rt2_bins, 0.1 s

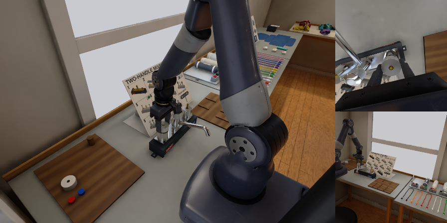R 398 -78 133, 0 0 -100, 0 100 0, 48. Base. Camera 56 388 655, 45 -65 -61, -81 -59 3

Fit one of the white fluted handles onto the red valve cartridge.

0 128 128 127 128 128 128 166 128 128 128
